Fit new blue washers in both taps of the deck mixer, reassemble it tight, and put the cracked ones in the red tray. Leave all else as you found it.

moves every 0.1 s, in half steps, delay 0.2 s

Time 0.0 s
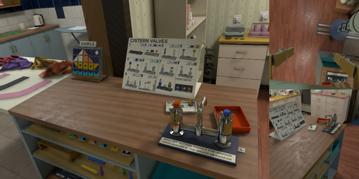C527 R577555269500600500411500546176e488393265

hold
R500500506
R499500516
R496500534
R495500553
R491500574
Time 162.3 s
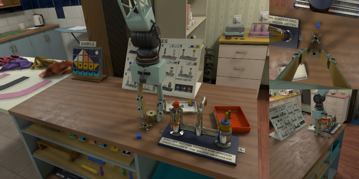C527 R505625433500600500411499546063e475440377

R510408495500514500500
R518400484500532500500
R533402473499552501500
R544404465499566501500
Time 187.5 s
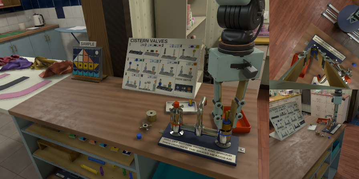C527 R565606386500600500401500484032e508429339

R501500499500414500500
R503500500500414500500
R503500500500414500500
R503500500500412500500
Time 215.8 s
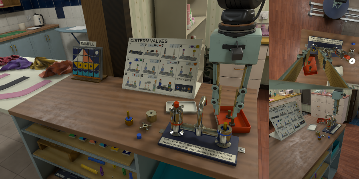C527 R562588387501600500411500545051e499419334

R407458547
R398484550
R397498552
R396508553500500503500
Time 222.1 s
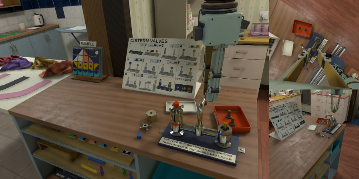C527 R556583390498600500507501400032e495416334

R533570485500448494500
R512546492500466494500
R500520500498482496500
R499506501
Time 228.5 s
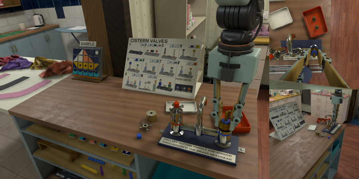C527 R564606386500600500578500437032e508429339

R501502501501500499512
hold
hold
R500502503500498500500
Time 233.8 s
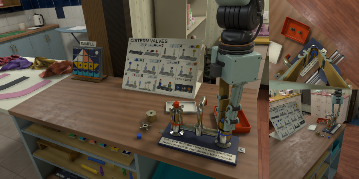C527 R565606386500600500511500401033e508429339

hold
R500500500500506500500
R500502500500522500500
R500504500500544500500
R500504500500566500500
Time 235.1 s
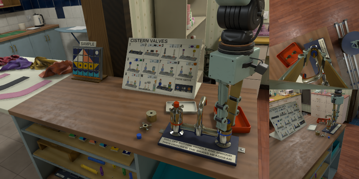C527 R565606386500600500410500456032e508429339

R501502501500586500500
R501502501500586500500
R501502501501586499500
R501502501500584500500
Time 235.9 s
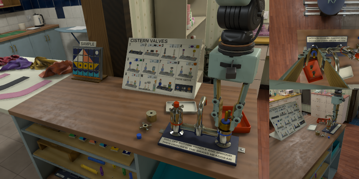C527 R565606386500600500429500571032e508429339

R501502501500584500500
R501502501500586500500
R501502501500586500500
R501502501500584500500
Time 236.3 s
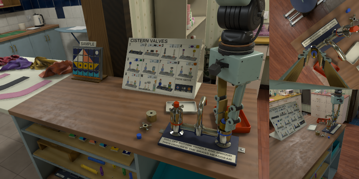C527 R564606386500600500483500599032e508429339

R503502500500584500500
R503502500500584500500
R503502500500586500500
R501502501500586500500
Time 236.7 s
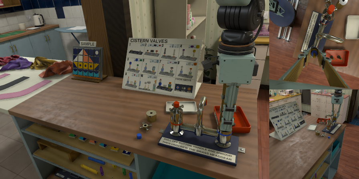C527 R565606386500600500543500590032e508429339

R501502501500586500500
R503502500500584500500
R503502500500586500500
R503502500500586500500
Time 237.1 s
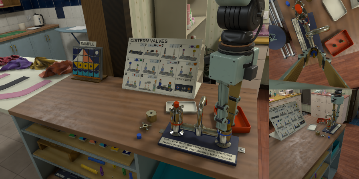C527 R565606386500600500587500549032e508429339

R501502499500586500500
R501502499500584500500
R501502499500584500500
R500502500500584500500
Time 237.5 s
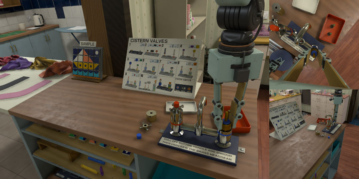C527 R565606386500600500599500488032e508429339

R500502500500572500500
R500502500500552500500
R501502499500530500500
hold
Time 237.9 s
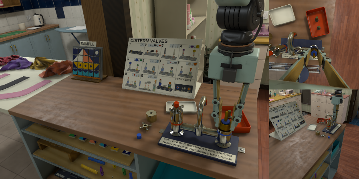C527 R565606386500600500581500441032e508429339

hold
R500502500500498500513
hold
hold
hold
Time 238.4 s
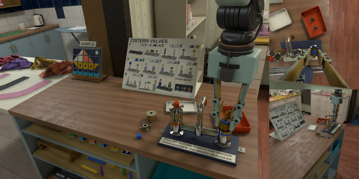C527 R565606386500600500578500437032e508429339

R500500500
hold
hold
R500500500500488500500
R500500500500470500500
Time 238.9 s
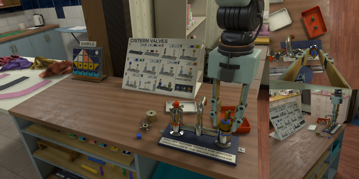C527 R565606386500600500578500438046e508429339

R500500500500446500500
R500500500500428500500
R500500500500418500500
R500500500500416500500
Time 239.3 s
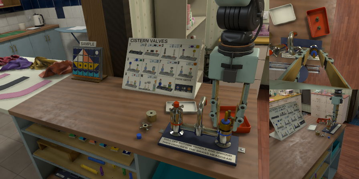C527 R565606386500600500592500462046e508429339

R500500500500416500500
R500500500500416500500
R500500500500414500500
R500500500500416500500
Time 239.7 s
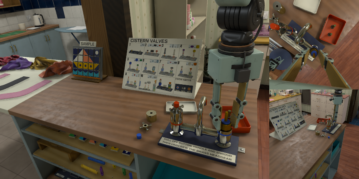C527 R565606386500600500598500522046e508429339

R500500500500416500500
R500500500500416500500
R500500500500416500500
R500500500500416500500
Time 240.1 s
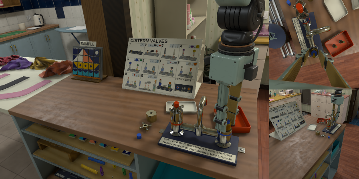C527 R565606386500600500567500575046e508429339

R500500500500416500500
R500500500500416500500
R500500500500414500500
R500500500499416499500
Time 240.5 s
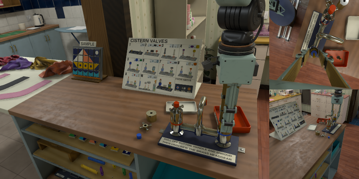C527 R565606386500600500511500599046e508429339

R500500500499416499500
R500500500500416500500
R501500499500416500500
R500500500500416500500
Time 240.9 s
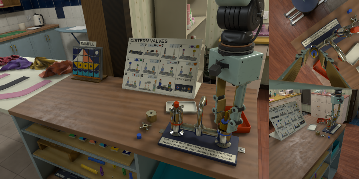C527 R565606386500600500451500587046e508429339

R499500501500416500500
R500500500500416500500
R501500499500414500500
R500500500500416500500
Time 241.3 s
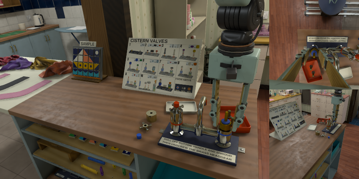C527 R565606386500600500410500543046e508429339

R500500500500416500500
R500500500500416500500
R500500500500416500500
R500500500500416500500
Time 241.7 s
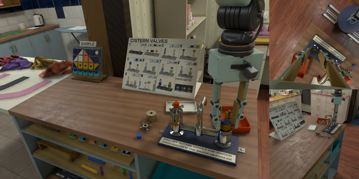C527 R565606386500600500402500482046e508429339

R500500500500416500500
R500500500500416500500
R500500500500416500500
R500500500500416500500
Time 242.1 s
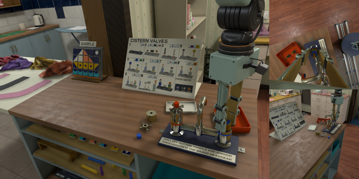C527 R565606386500600500430500429046e508429339

R500500500500416500500
R500500500500420500500
R500500500500436500500
R500500500500456500500
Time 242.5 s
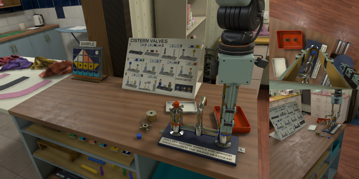C527 R565606386500600500484500401046e508429339

R500500500500480500500
hold
hold
R500500500500500500478
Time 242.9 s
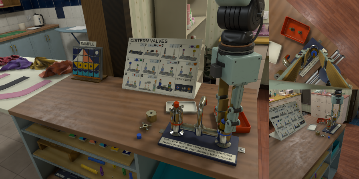C527 R565606386500600500511500401046e508429339

hold
hold
hold
hold
hold
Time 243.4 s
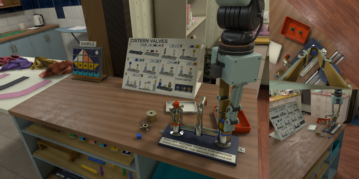C527 R565606386500600500511500401032e508429339

R500500500500506500490
R500502500500520500500
R500502500500538500500
R500504500500562500500
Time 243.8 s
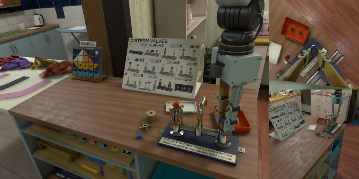C527 R565606386500600500505500400032e508430339

R500504500500578500500
R500504500500584500500
R500504500500584500500
R500502500500586500500
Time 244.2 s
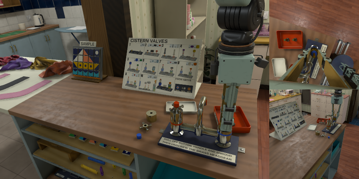C527 R565606386500600500455500410032e508430339

R500502500500586500500
R501502501500586500500
R501502501500584500500
R501502501500584500500
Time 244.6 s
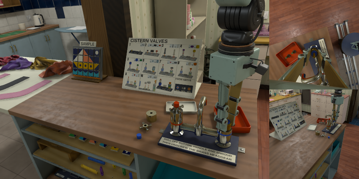C527 R565607386500600500412500453032e508430339

R501502501500584500500
R501502501500586500500
R501502501500586500500
R501502501500584500500
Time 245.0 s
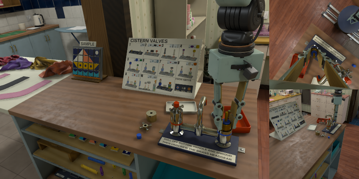C527 R565607386500600500401500513032e508430339

R501502501500584500500
R501502501500584500500
R501502501500586500500
R501502501500586500500
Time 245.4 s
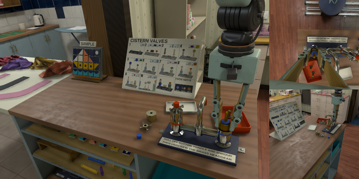C527 R565607386500600500427500568032e508429339

R501502501500584500500
R501502501500584500500
R501502501500584500500
R503502500500584500500
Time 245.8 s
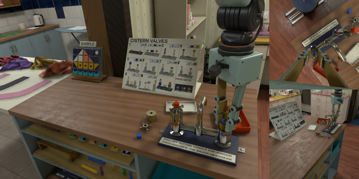C527 R564607386500600500480500598032e508429339

R503502500500586500500
R503502500500586500500
R503502500500584500500
R503502500500584500500
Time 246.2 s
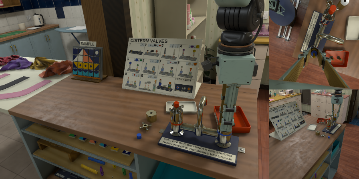C527 R564607386500600500541500591032e508429339

R503502500500584500500
R503502500500586500500
R503502500500584500500
R503502500500584500500
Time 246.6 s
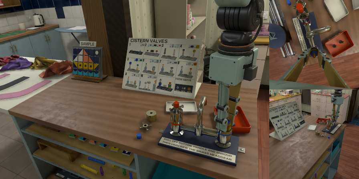C527 R565607386500600500586500551032e508430339

R501502499500584500500
R501502499500586500500
R501502499500586500500
R501500499500584500500
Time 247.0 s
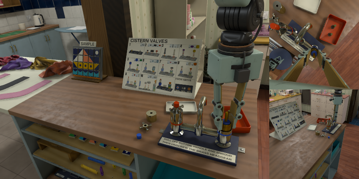C527 R565607386500600500600500491032e508430340

R501500499500572500500
R501500499500556500500
R501500499500534500500
R500500500500514500500
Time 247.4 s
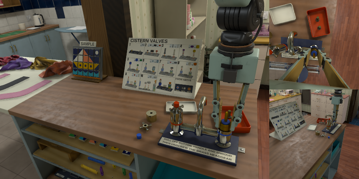C527 R565607386500600500582500443032e508430340

hold
hold
R501500499500500500513
hold
hold
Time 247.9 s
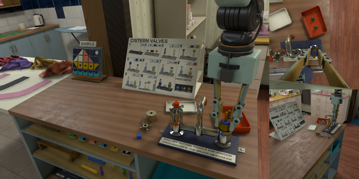C527 R565607386500600500578500437032e508430340

hold
R500500500500496500500
R500500500500482500500
R500500500500464500500
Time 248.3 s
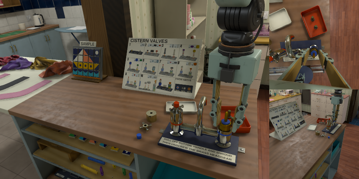C527 R565607386500600500579500438046e508430339

R499500501500442500500
R499500501500424500500
R500500500500416500500
R500500500500416500500
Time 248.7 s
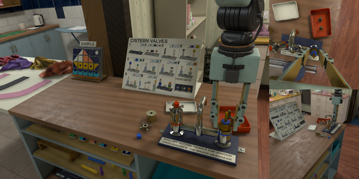C527 R565607386500600500596500473046e508430340

R500500500500416500500
R500500500500416500500
R500500500500418500500
R500500500500418500500
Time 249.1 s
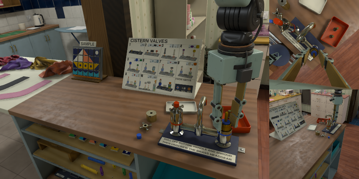C527 R565607386500600500594500534046e508430339

R500500500500416500500
R500500500500416500500
R500500500500416500500
R500500500500416500500
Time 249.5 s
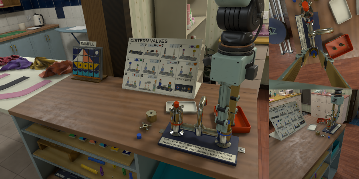C527 R565607386500600500558500581046e508430339

R500500500500416500500
R500500500500418500500
R500502500500416500500
R500502500500416500500
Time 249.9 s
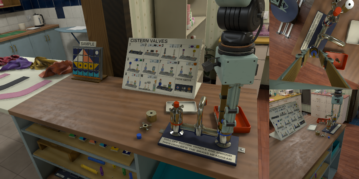C527 R565607386500600500501500600046e508430339

R500500500500416500500
R500498500500418500500
R500500500499418499500
R500500500499416499500
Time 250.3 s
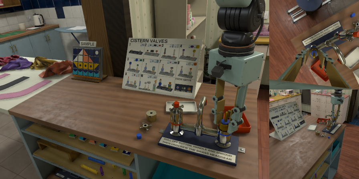C527 R565607386500600500443499582046e508430339

R500500500500416500500
R501500499500418500500
R500500500500416500500
R499500501500416500500
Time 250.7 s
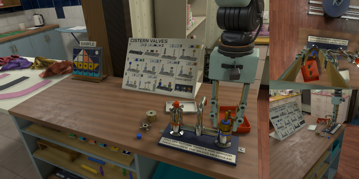C527 R565607386500600500406500534046e508430339

R500500500500418500500
R500500500500416500500
R500500500500416500500
R500500500500416500500
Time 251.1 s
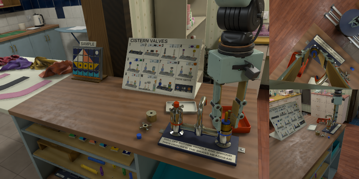C527 R565607386500600500403500474046e508430340

R500500500500424500500
R500500500500440500500
R500500500500460500500
R500500500500480500500
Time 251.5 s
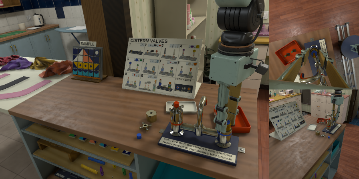C527 R565607386500600500431500428046e508430340

hold
hold
R500500500500502500478
hold
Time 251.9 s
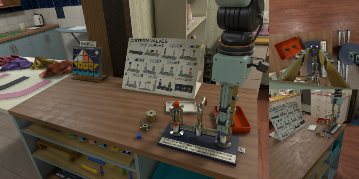C527 R565607386500600500438500422046e508430340

hold
hold
hold
hold
R501500501500506500490
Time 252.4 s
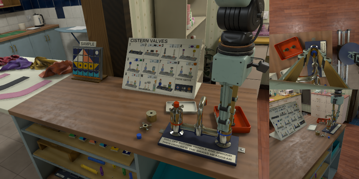C527 R565607386500600500437500422032e508430340

R501502501500522500490
R501502501500542500500
R501502501500564500500
R501502501500578500500
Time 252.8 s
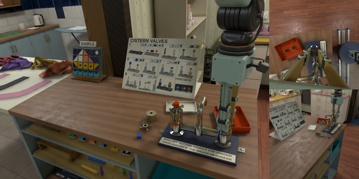C527 R565607386500600500429500429032e508430340

R501502501500586500500
R501502501500586500500
R501502501500586500500
R501502501500586500500
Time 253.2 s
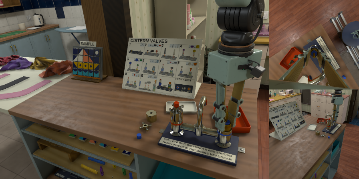C527 R565607386500600500402500478032e508430340

R501502501500588500500
R501502501500586500500
R501502501500586500500
R501502501500586500500
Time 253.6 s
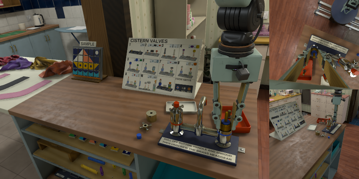C527 R565607386500600500408500539032e508430340

R501502501500588500500
R501502501500588500500
R501502501500586500500
R501502501500586500500
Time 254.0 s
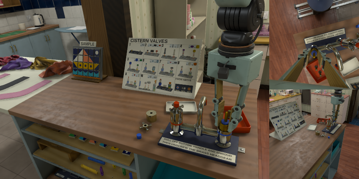C527 R565607386500600500449500586032e508430340

R501502501500588500500
R501502501500586500500
R501502501500586500500
R501502501500586500500
